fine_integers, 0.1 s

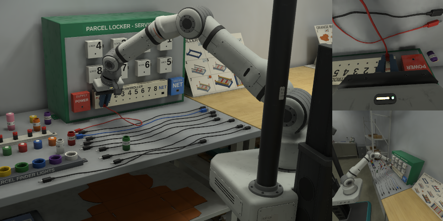R 685 439 82, 46 12 -88, -25 97 0, 11. Base. Camera -940 721 618, 90 -30 -33, -31 -95 2
68467,43904,8159,-3275,26317,835,1086,0,0,0

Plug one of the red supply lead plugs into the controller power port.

69125,44090,8129,-3266,26303,843,0,-4,0,1
